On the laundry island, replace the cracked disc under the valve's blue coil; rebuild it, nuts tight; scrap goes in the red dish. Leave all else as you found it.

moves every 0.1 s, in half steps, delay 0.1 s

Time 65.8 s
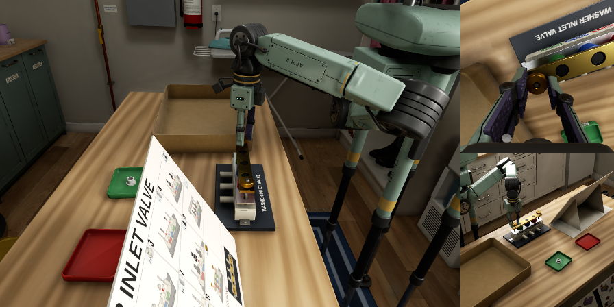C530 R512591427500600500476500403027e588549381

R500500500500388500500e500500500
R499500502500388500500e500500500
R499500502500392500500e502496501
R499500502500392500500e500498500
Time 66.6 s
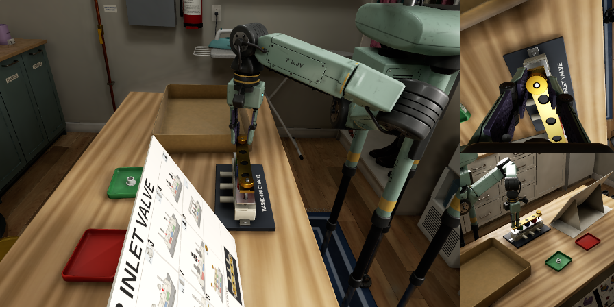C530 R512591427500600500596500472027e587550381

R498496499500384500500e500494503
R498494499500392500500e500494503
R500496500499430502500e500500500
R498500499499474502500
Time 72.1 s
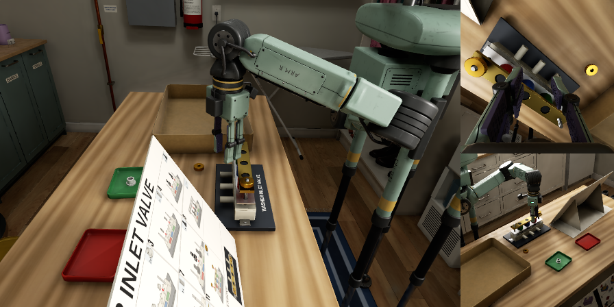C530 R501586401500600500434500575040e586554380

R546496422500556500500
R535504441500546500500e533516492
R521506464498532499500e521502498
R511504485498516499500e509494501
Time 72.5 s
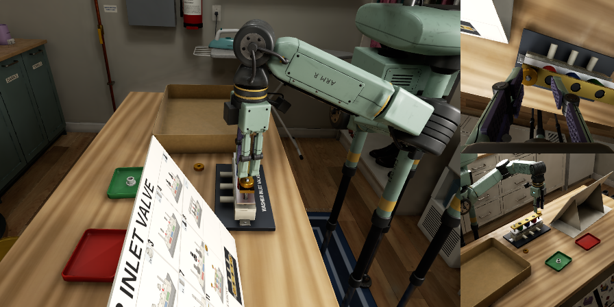C530 R512584383499600501473499596040e596556378

hold
hold
hold
hold
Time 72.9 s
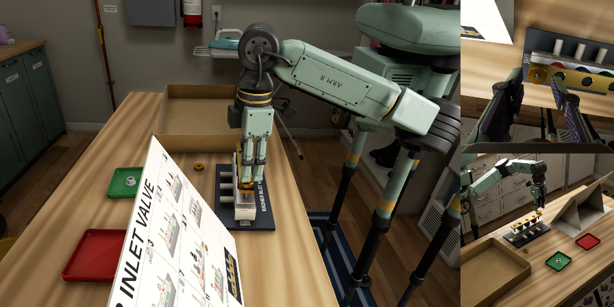C530 R513585381500600500480500598040e598556378

R500520500
R500536500
R500538500
R500528500
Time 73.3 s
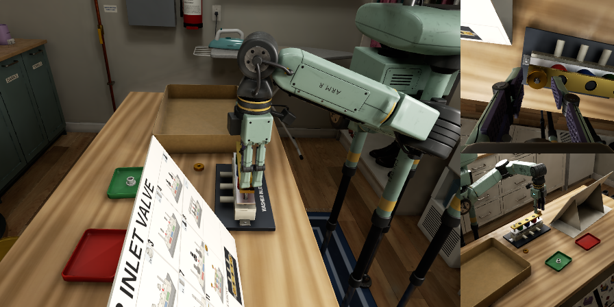C530 R513590381500600500479500598040e598558378

R500514500
hold
hold
R500500500500500500483
hold
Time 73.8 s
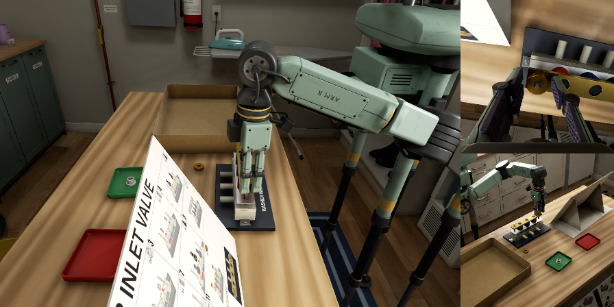C530 R513592381500600500479500598040e599560377

hold
hold
hold
hold
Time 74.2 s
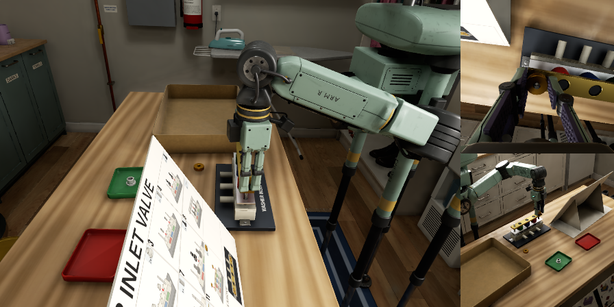C530 R513592381500600500479500598028e599560377

hold
hold
R500500500500476500500
R500500500500432500500
R500500500500400500500
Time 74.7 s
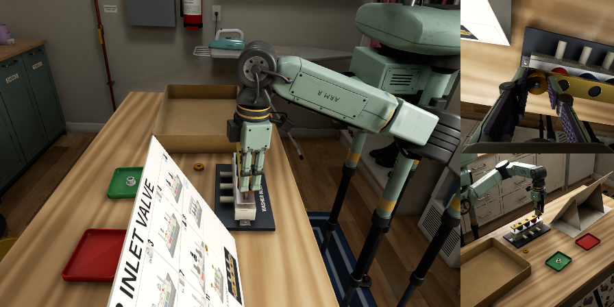C530 R513592381500600500478500598027e599559377

R501500498500392500500
R501500498500390500500e511460515
R501500498500388500500
R500500500500388500500e501488506
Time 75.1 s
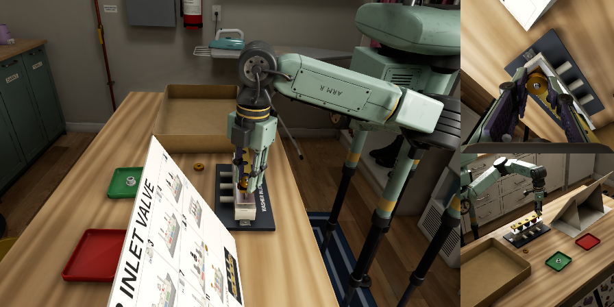C530 R513592381500600500420500560027e601553379

R500500500500390500500e500500500
R500500500500386500500e498508496
R500500500500388500500
R500500500500386500500e500502500
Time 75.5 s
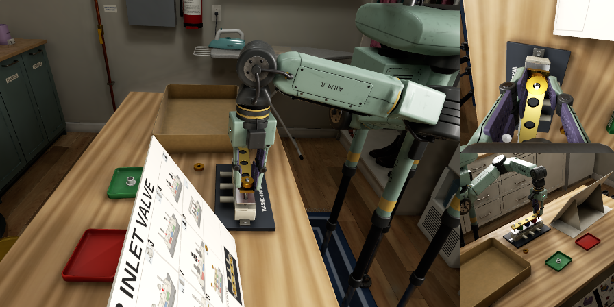C530 R513592381500600500404500474027e601551380

R500500500500388500500e500500500
R500500500500388500500e500508497
R499500502500388500500e501502498
R499498502499388502500e500500500
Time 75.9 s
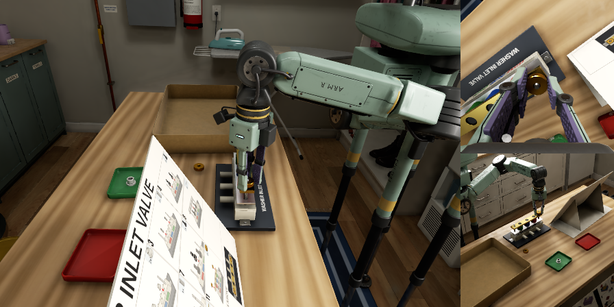C530 R513592381501600500445500417027e601551380

R499498502499388502500e502498501
R499498502499386502500e500502500
R499498502500388500500e498502499
R499498502500388500500
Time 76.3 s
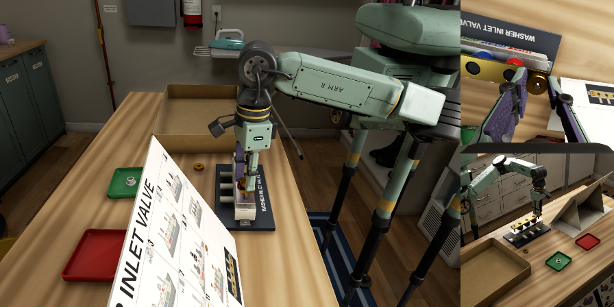C530 R513592381500600500533500406027e601551380

R499498502499390502500e500500500
R497498500499388502500e500502500
R498498499500388500500e498508496
R498500499500386500500e499494502
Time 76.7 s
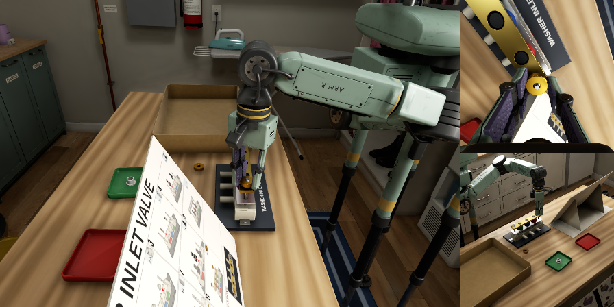C530 R513592381500600500591500458027e601551380

R498498499500388500500e498502499
R498498499500388500500e499498502
R498498499500386500500e500500500
R498498499498388499500e499496502
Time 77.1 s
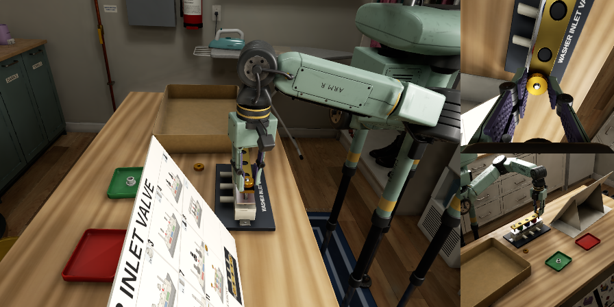C530 R513592381500600500596500528027e601551380

R498498499498390499500e500494503
R498498499500414500510e500494503
R501498498500456500509
R501500498500486500500
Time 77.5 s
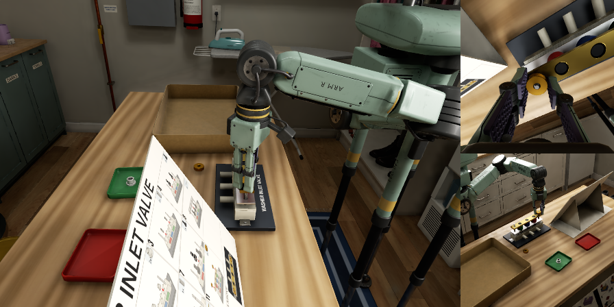C530 R513592381500600500541500591029e601550380

hold
R500500500500526500500
R500500500500570500500
R500500500500602500500
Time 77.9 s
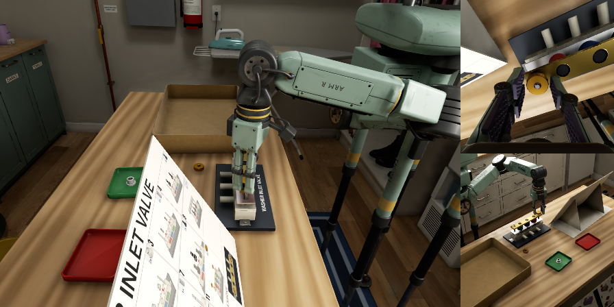C530 R513592381500600500542500591036e601550380

R500500500500614500500
R499500502500614500500e495516494
R500500500500614500500
R500500500500614500500e498504499
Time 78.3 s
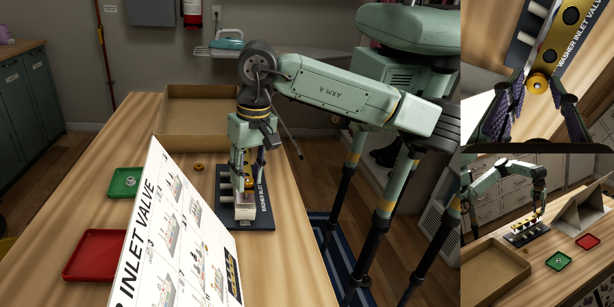C530 R513592381500600501594500535036e600556378

R500502500500616500500e503494502
R500500500500616500500
R500500500500612500500e502496501
R500500500500614500500
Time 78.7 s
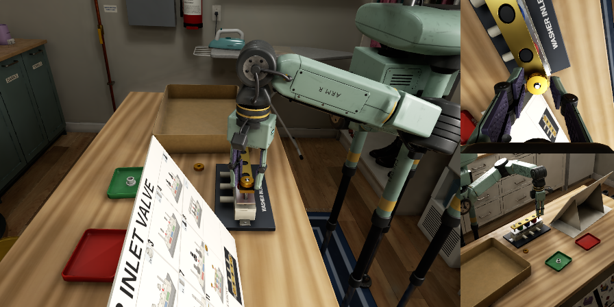C530 R513592381500600500593500463036e599557378

R500498500499616502500e503494502
R500500500500618500500e502498501
R501500498500614500500e502498501
R500500500500614500500e500500500
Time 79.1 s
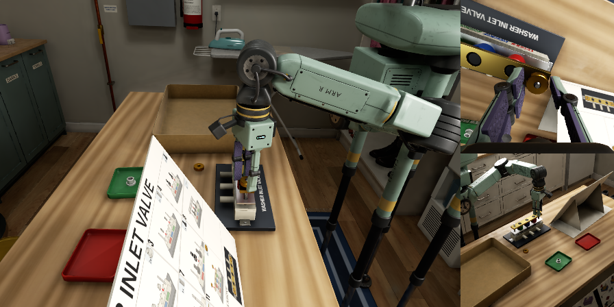C530 R513592381500600500525500403036e600556378

R500500500500616500500e500506497
R500500500500614500500e502496501
R500502500500614500500
R500500500500612500500e499496502
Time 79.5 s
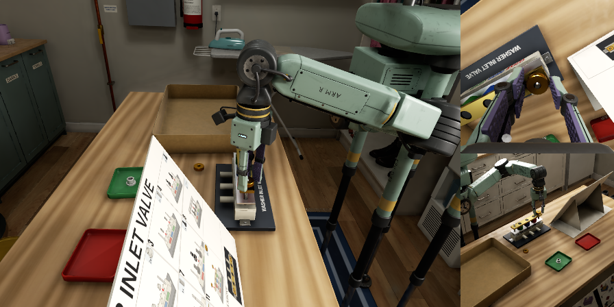C530 R513592381500600500444500417036e600556378

R499500502501616498500e497498500
R500498500500614500500e497498500
R500500500500612500500e500500500
R500500500500616500500e498504499
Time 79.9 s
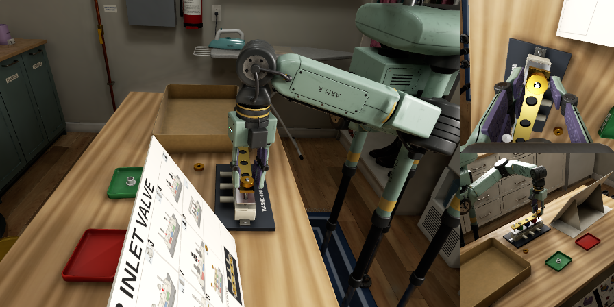C530 R513592381500600500403500474036e599556378

R500500500500614500500e502496501
R500500500500614500500
R500500500500612500500e502496501
R500502500500590500500e502488504
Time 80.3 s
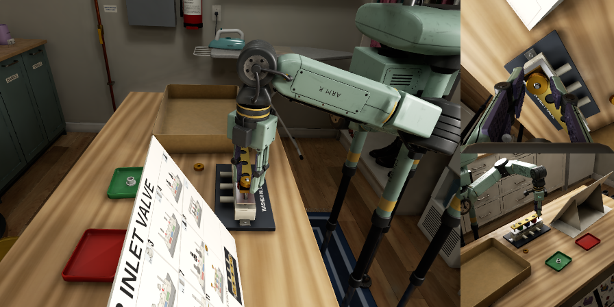C530 R513592381500600500422500563036e599557378

R501500498500544500500
hold
hold
R500500500500500500486
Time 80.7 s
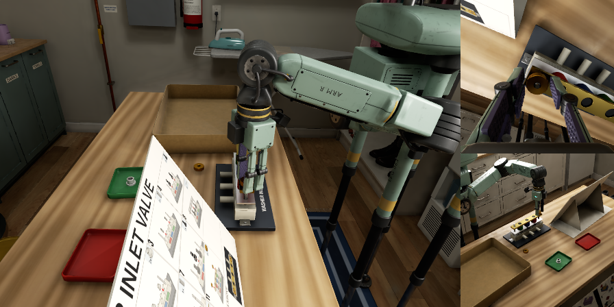C530 R513592381500600500454500589036e600556378

hold
hold
hold
hold
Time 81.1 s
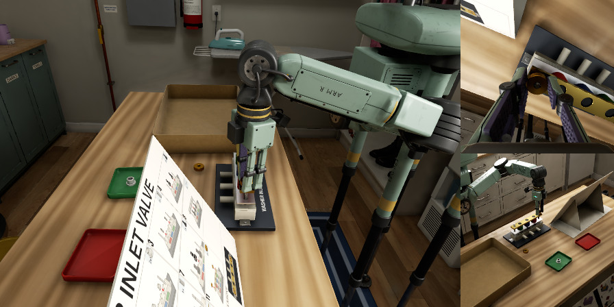C530 R513592381500600500454500589028e600556378

hold
hold
hold
R500500500500454500500
R500500500500406500500
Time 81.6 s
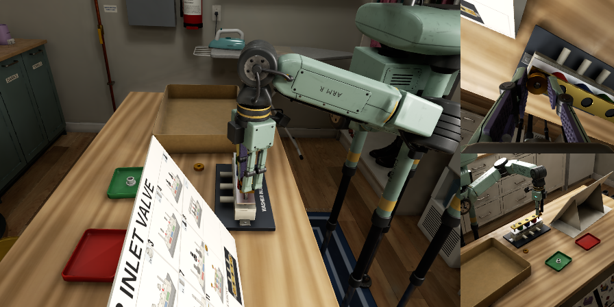C530 R513592381500600500454500589027e600556378

R500500500500386500500
R500500500500386500500e501488506
R500500500500386500500
R500500500500386500500e497500500
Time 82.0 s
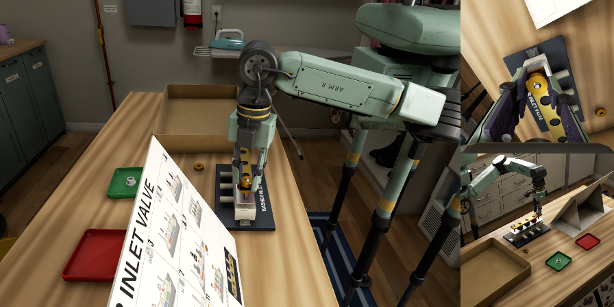C530 R513592381500600500403500524027e601551380

R500500500500384500500e497498500
R500500500500386500500e497506498
R500500500500384500500e500498500
R500500500500386500500e497506498
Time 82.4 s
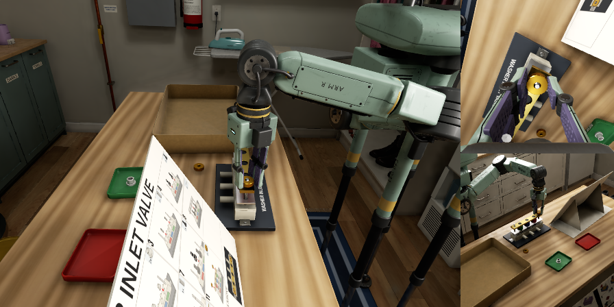C530 R513592381500600500417500445027e601551380

R500500500500384500500
R500500500500386500500e500500500
R500500500500386500500e498502499
R500500500500386500500e500506497
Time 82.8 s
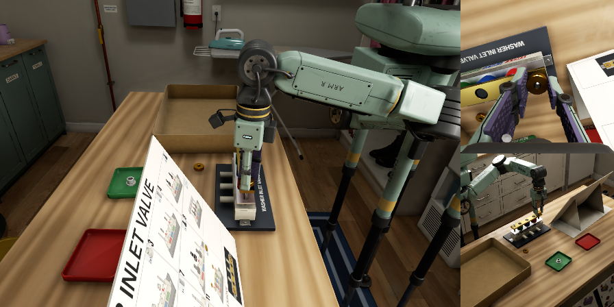C530 R513592381500600500486500401027e601551380

R500500500500386500500e500500500
R500500500500384500500e500504497
R500500500500384500500e498502499
R500500500500384500500e500494503
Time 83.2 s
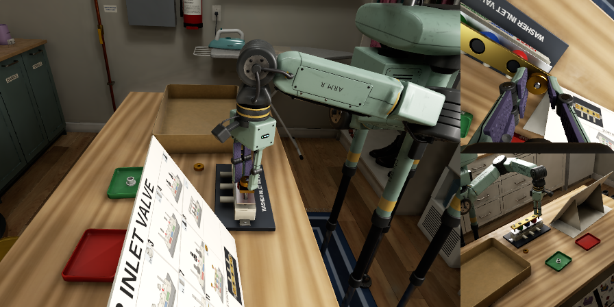C530 R513592381500600500564500423027e601551380

R500500500500386500500e502498501
R500500500500384500500e502498501
R500500500500386500500e501504498
R500500500500386500500e500500500
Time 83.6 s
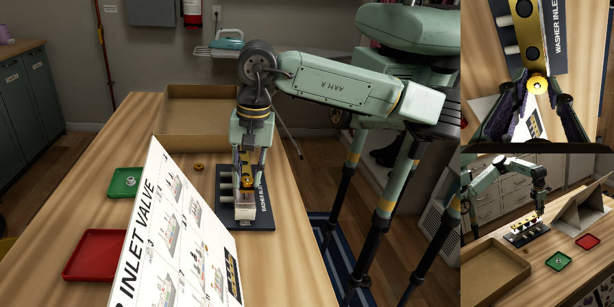C530 R513592381500600500600500496027e601551380

R500500500500386500500e498504499
R500500500500384500500e500494503
R500500500500386500500e500492503
R500500500498392499510e502496501
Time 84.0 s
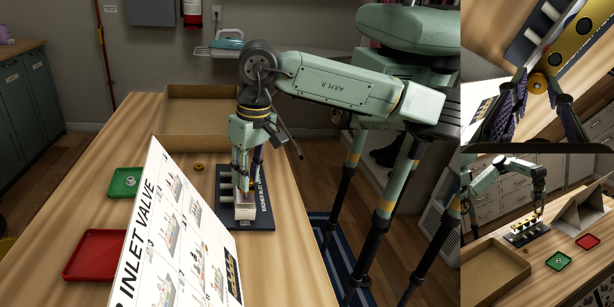C530 R513592381500600500571500571027e601551380

R500500500498430499509
R500500500500472500500
hold
R500500500500508500500
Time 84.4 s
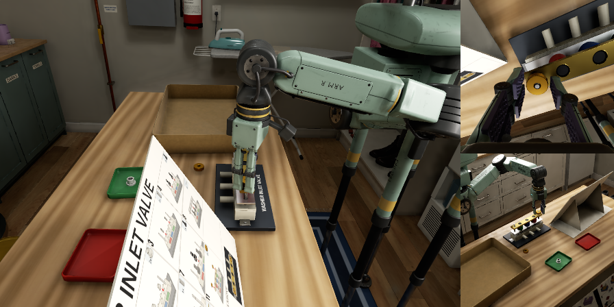C530 R513592381500600500536500593036e601550381

R500500500500548500500
R500500500500590500500
R500500500500610500500e489538485
R500500500500612500500e491522491
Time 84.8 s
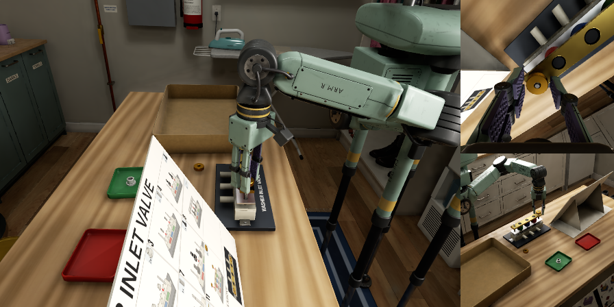C530 R513592381500600500571500570036e601553379

R500500500500616500500e497506498
R500500500500614500500e498504499
R500500500500616500500e499496502
R500500500500614500500
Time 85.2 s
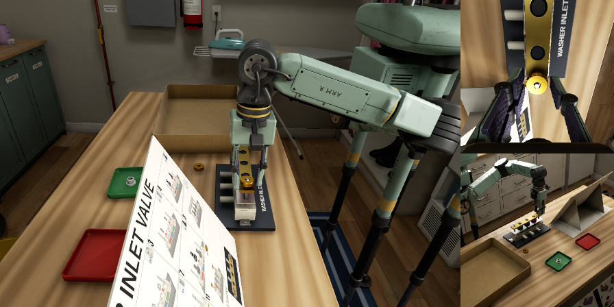C530 R513592381500600500600500493036e600556378

R500500500500612500500e502496501
R500502500500614500500
R500500500500614500500e502496501
R500500500500614500500e502496501
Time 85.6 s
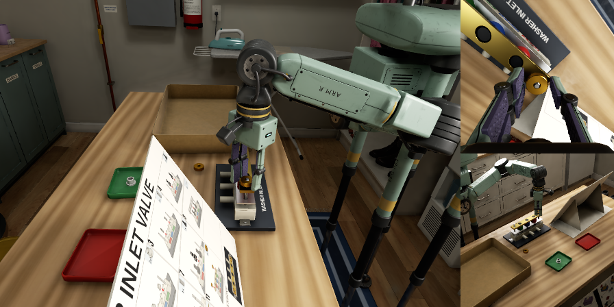C530 R513592381500600500562500422036e599556378

R500498500500614500500e500500500
R500500500500614500500e500500500
R498500499500614500500
R500500500500612500500e502496501
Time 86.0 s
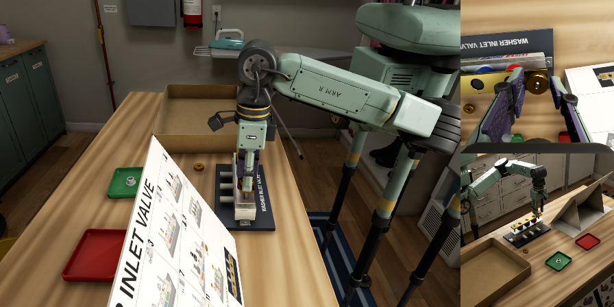C530 R513592381500600500484500401036e600556378

R500500500500614500500e502498501
R500500500500616500500e503494502
R500500500500614500500e500500500
R500500500500616500500e498504499
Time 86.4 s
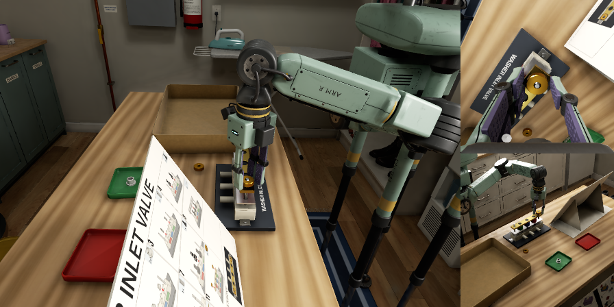C530 R513592381500600500422500437036e600556378

R500500500500616500500e502498501
R500500500500614500500
R500500500500614500500e502496501
R500502500501614498500e497498500
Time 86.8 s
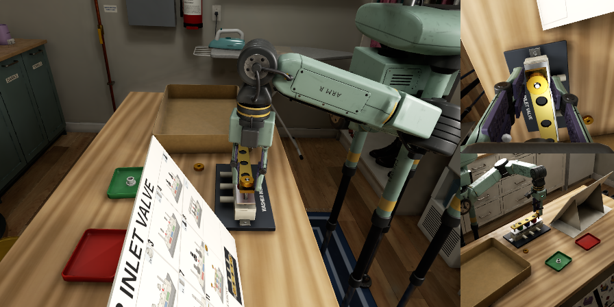C530 R513592381500600500403500526036e600557378

R500500500498614499500e499494502
R500500500500608500500e500500500
R500500500500570500500
hold
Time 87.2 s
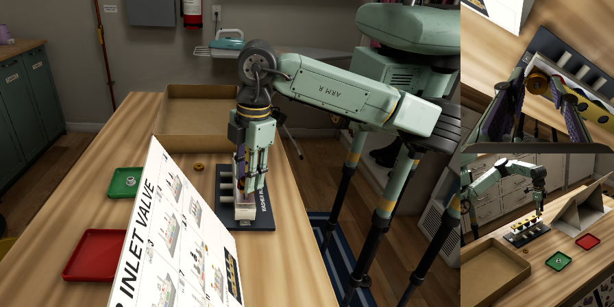C530 R513592381500600500443500582036e600556378

R500500500500504500500
R500500500500500500486
hold
hold
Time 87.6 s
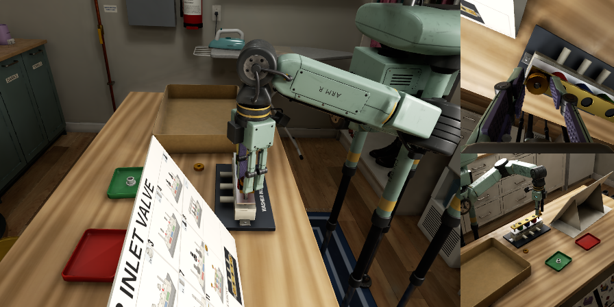C530 R513592381500600500454500589034e599556378

hold
hold
hold
hold
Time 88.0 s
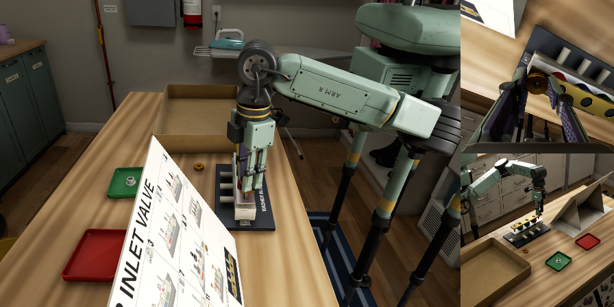C530 R513592381500600500454500589027e599556378

hold
R500498500500454500500
R500498500500408500500e511466513
R500498500500388500500
R500498500500386500500e503484507
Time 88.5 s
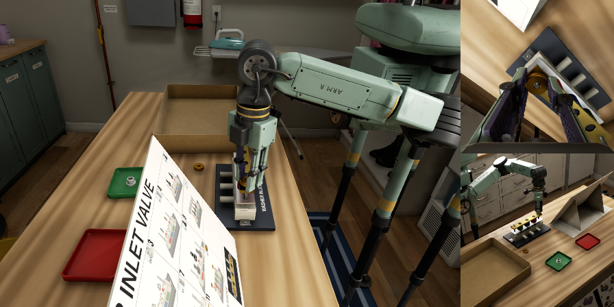C530 R513592381500600500421500561027e600553379

R500498500500386500500e500494503
R500498500500384500500e497506498
R500498500500386500500
R500498500500386500500e500500500
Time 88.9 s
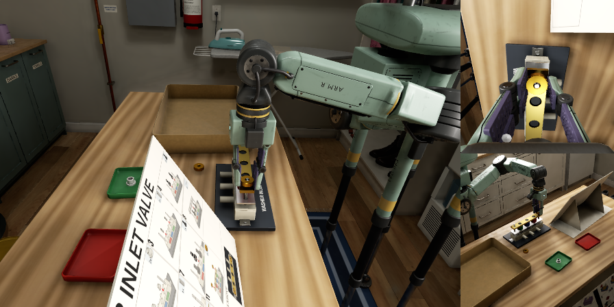C530 R513592381500600500402500482027e601551380

R500498500500386500500e500500500
R500498500500386500500e498504499
R500498500500384500500e500500500
R500498500500386500500e500498500
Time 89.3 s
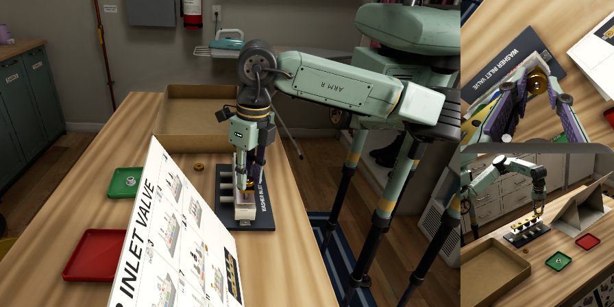C530 R513592381500600500447500415027e601551380

R500498500500386500500e500498500
R500498500500384500500e500494503
R500498500500386500500e500502500
R500498500500384500500e500500500
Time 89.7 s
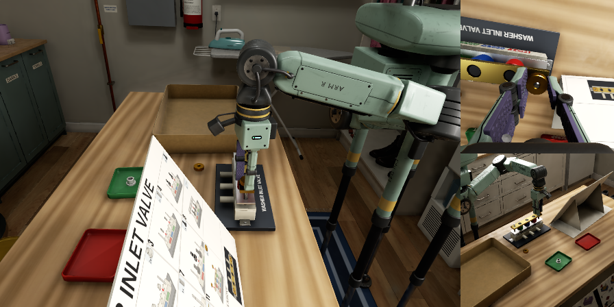C530 R513592381500600500527500404027e601551380

R500498500500386500500e498504499
R499498502500386500500e500498500
R499498502498386499500e498502499
R499498502498384499500
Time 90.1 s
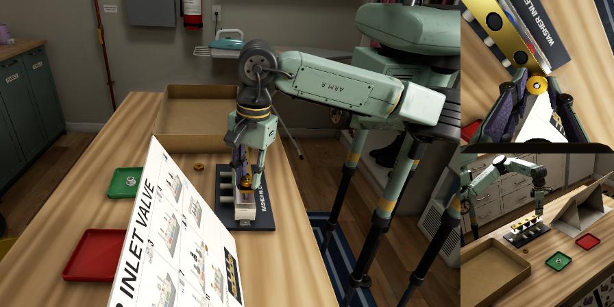C530 R513592381500600500589500455027e601551380

R499498502500384500500e500502500
R499498502500384500500e500502500
R499498502500384500500e498510496
R499498502499386502500e500498500
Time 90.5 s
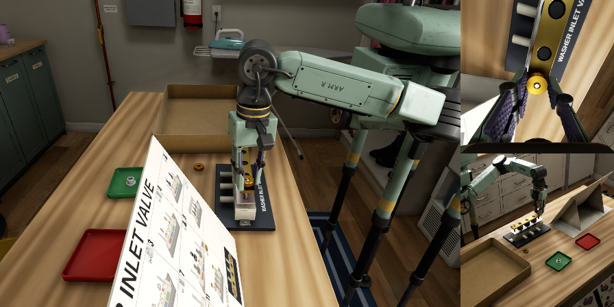C530 R513592381500600500596500527027e601551380

R497498500500388500500e500494503
R498498499500394500510e500494503
R498498499500430500509
R498498499500472500500
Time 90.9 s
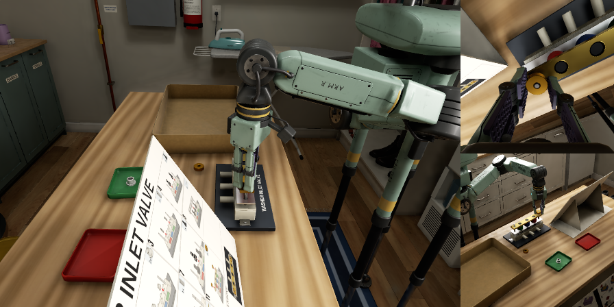C530 R513591381500600500541500591031e601551380

hold
R502500501500508500500
R502502501500546500500e497522490
R500502500500588500500
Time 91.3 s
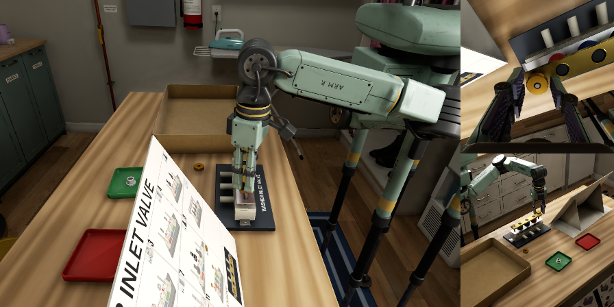C530 R513591381500600500541500591036e601550381

R498502499500610500500
R500500500500616500500e495518494
R500500500500616500500e498506499
R500498500500614500500e498504499
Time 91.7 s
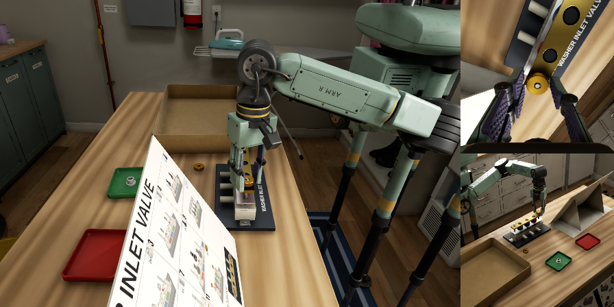C530 R513592381500600500589500545036e599556378

R500500500500614500500e502496501
R500500500500616500500
R500500500500616500500e502496501
R500500500500616500500e500500500
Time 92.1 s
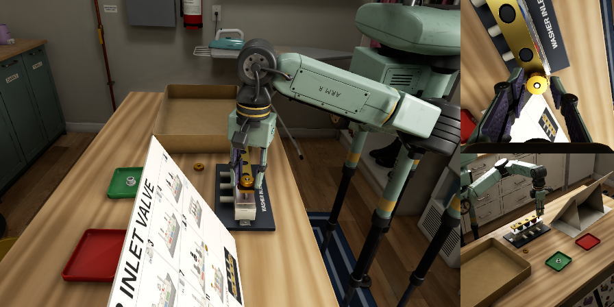C530 R513591381500600500593500464036e599556378

R500500500500616500500e505490504
R500500500500614500500
R500500500500614500500e502498501
R500500500500614500500e502498501
